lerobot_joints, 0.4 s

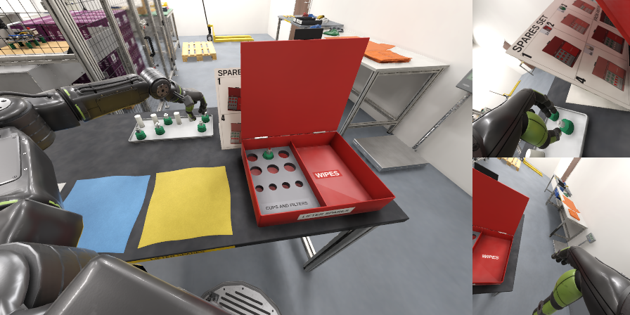R joints -12 132 41 78 119 -81 17, 455 -364 434, 0 0 -100, 100 0 0, 96, tips 15 -12 123, 21 106 124, 4 106 125, -13 107 122, -28 104 102. L joints 102 64 -105 86 80 -40 11, 613 380 111, 22 7 -97, -94 27 -19, 28, tips 15 -25 125, 24 -68 125, 6 -68 126, -10 -41 66, -21 -39 60. Torso joints 365. Base. Head 20 46. Camera 98 28 485, 65 24 -72, 34 -94 0
{"right_j1.pos": -12.0, "right_j2.pos": 131.9, "right_j3.pos": 41.4, "right_j4.pos": 78.4, "right_j5.pos": 118.9, "right_j6.pos": -81.4, "right_j7.pos": 16.8, "right_grip.pos": 100, "right_thumb_x.pos": 14.9, "right_thumb_y.pos": -12.0, "right_thumb_z.pos": 123.1, "right_index_x.pos": 21.1, "right_index_y.pos": 105.6, "right_index_z.pos": 124.2, "right_middle_x.pos": 3.9, "right_middle_y.pos": 106.3, "right_middle_z.pos": 125.3, "right_ring_x.pos": -12.5, "right_ring_y.pos": 106.7, "right_ring_z.pos": 121.6, "right_little_x.pos": -28.1, "right_little_y.pos": 104.3, "right_little_z.pos": 102.2, "left_j1.pos": 102.4, "left_j2.pos": 63.9, "left_j3.pos": -105.3, "left_j4.pos": 86.1, "left_j5.pos": 80.2, "left_j6.pos": -39.5, "left_j7.pos": 10.9, "left_grip.pos": 29, "left_thumb_x.pos": 14.8, "left_thumb_y.pos": -25.2, "left_thumb_z.pos": 124.5, "left_index_x.pos": 23.5, "left_index_y.pos": -68.2, "left_index_z.pos": 125.4, "left_middle_x.pos": 5.9, "left_middle_y.pos": -68.2, "left_middle_z.pos": 125.6, "left_ring_x.pos": -9.8, "left_ring_y.pos": -40.6, "left_ring_z.pos": 65.6, "left_little_x.pos": -21.5, "left_little_y.pos": -38.8, "left_little_z.pos": 59.8, "t1.pos": 364.7, "forward.pos": 0.0, "left.pos": 0.0, "turn_left.pos": 0.0, "pan.pos": 20.0, "tilt.pos": 45.9}

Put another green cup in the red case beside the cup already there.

{"right_j1.pos": -11.9, "right_j2.pos": 131.8, "right_j3.pos": 41.4, "right_j4.pos": 78.5, "right_j5.pos": 118.9, "right_j6.pos": -81.5, "right_j7.pos": 16.8, "right_grip.pos": 100, "right_thumb_x.pos": 14.9, "right_thumb_y.pos": -12.0, "right_thumb_z.pos": 123.1, "right_index_x.pos": 21.1, "right_index_y.pos": 105.6, "right_index_z.pos": 124.2, "right_middle_x.pos": 3.9, "right_middle_y.pos": 106.3, "right_middle_z.pos": 125.3, "right_ring_x.pos": -12.6, "right_ring_y.pos": 106.7, "right_ring_z.pos": 121.6, "right_little_x.pos": -28.2, "right_little_y.pos": 104.3, "right_little_z.pos": 102.2, "left_j1.pos": 99.2, "left_j2.pos": 60.1, "left_j3.pos": -104.0, "left_j4.pos": 77.6, "left_j5.pos": 85.8, "left_j6.pos": -36.9, "left_j7.pos": 3.0, "left_grip.pos": 30, "left_thumb_x.pos": 14.3, "left_thumb_y.pos": -24.9, "left_thumb_z.pos": 124.5, "left_index_x.pos": 24.0, "left_index_y.pos": -68.5, "left_index_z.pos": 125.4, "left_middle_x.pos": 6.3, "left_middle_y.pos": -68.5, "left_middle_z.pos": 125.6, "left_ring_x.pos": -9.9, "left_ring_y.pos": -40.6, "left_ring_z.pos": 65.0, "left_little_x.pos": -21.2, "left_little_y.pos": -38.7, "left_little_z.pos": 59.9, "t1.pos": 364.7, "forward.pos": 0.2, "left.pos": 0.0, "turn_left.pos": 0.0, "pan.pos": 19.8, "tilt.pos": 45.9}
